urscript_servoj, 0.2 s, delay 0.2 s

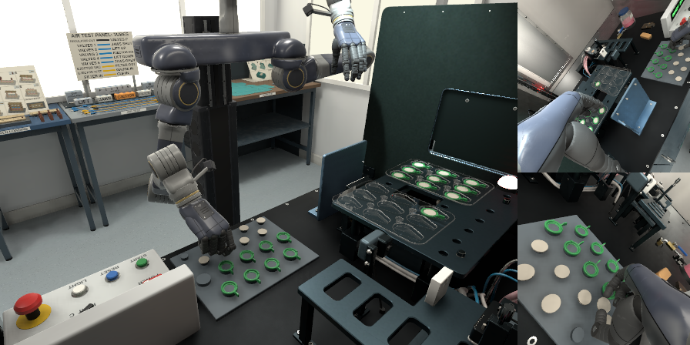R joints 79 18 -55 116 37 -92 -26, 413 -299 830, 0 0 -100, 95 30 0, 10, tips 18 29 107, 18 64 108, 6 44 68, -10 40 60, -21 40 55. L joints 75 103 -28 116 117 -103 31, 310 211 1175, 0 0 -100, -89 47 0, 96, tips 15 12 123, 21 -106 124, 4 -106 125, -13 -107 122, -28 -104 102. Torso joints 520. Base. Camera 937 -563 1323, -72 54 -44, 60 80 0
servoj([1.3792, 0.3087, -0.9595, 2.0180, 0.6379, -1.6102, -0.4579]) # right
rq_move(228) # right
set_thumb([0.018, 0.029, 0.107]) # right
set_index([0.018, 0.064, 0.108]) # right
set_middle([0.006, 0.044, 0.068]) # right
set_ring([-0.010, 0.040, 0.060]) # right
set_little([-0.021, 0.040, 0.055]) # right
servoj([1.3004, 1.7982, -0.4839, 2.0206, 2.0400, -1.7937, 0.5361]) # left
rq_move(0) # left
set_thumb([0.015, 0.012, 0.123]) # left
set_index([0.021, -0.106, 0.124]) # left
set_middle([0.004, -0.106, 0.125]) # left
set_ring([-0.013, -0.107, 0.122]) # left
set_little([-0.028, -0.104, 0.102]) # left
set_torso([0.520])
set_base([0.000, 0.000, 0.0000])

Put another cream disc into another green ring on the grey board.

servoj([1.2419, 0.4406, -0.9390, 1.8563, 0.7053, -1.5042, -0.4299]) # right
rq_move(255) # right
set_thumb([0.017, 0.031, 0.105]) # right
set_index([0.018, 0.059, 0.106]) # right
set_middle([0.006, 0.045, 0.065]) # right
set_ring([-0.010, 0.041, 0.058]) # right
set_little([-0.021, 0.041, 0.053]) # right
servoj([1.3018, 1.7989, -0.4808, 2.0215, 2.0426, -1.7951, 0.5371]) # left
